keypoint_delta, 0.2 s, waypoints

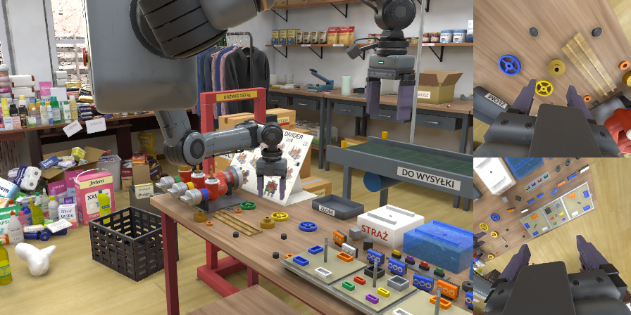R 333 154 966, 0 100 0, 34 0 -94, 94. L 108 496 1391, -1 100 0, -95 -1 30, 63. Base. Camera 606, 0 25 97, 100 2 0

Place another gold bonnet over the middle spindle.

R500500500 L498535501502501499502499499 B500500500
